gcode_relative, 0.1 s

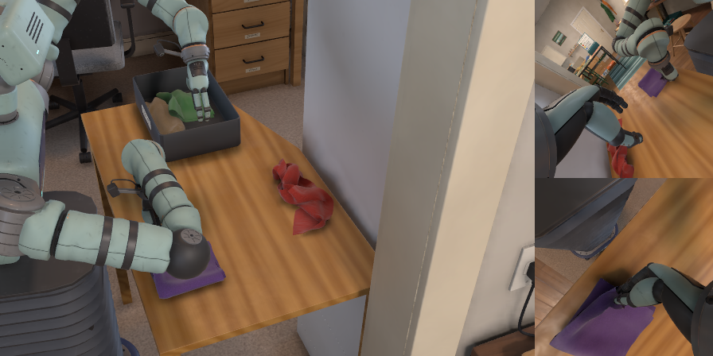R 329 -59 834, 11 -74 -67, 0 67 -74, 0, tips 12 36 105, 18 44 106, 4 39 104. L 459 159 1023, 1 -9 -100, -11 99 -9, 49, tips 12 -9 105, 18 -70 105, 4 -70 105. Base. Camera 353 -1146 1877, 16 76 -63, 98 -20 0

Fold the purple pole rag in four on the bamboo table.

T1 G91 G1 X-3.0 Y1.0 Z-0.6 A0.3 B0.4 C1.0 S0.0
T2 G91 G1 X0.0 Y0.0 Z0.0 A0.0 B0.0 C0.0 S49.4
